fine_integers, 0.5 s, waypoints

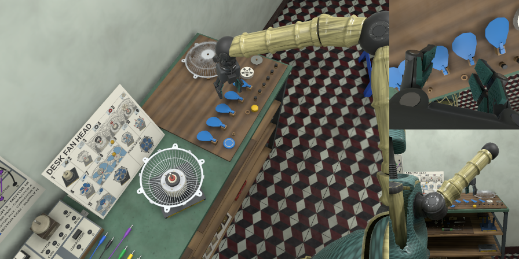R 820 -347 113, -1 0 -100, -46 -89 0, 71. Base. Camera 246 274 1201, 43 -30 -85, -71 -70 -11
81994,-34662,11335,-30520,7406,116,7099,0,0,0

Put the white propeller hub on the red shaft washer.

86707,-52629,7280,-27754,14725,7,7100,1,0,-1
